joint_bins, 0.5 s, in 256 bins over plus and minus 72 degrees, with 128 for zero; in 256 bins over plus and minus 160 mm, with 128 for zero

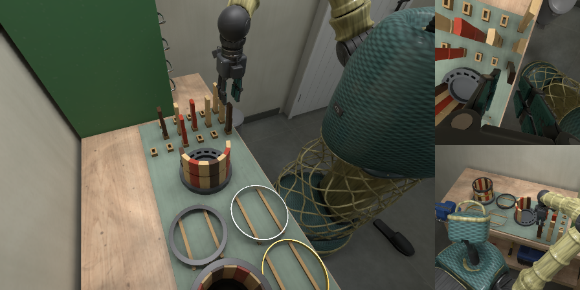R joints 149 20 39 119 137 55 130, 595 -49 204, 0 1 -100, -95 -30 0, 37. Torso joints 591. Base. Camera 691 562 653, -6 -65 -76, -100 8 1

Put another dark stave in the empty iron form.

128 130 125 131 125 125 127 84 128 128 128 128
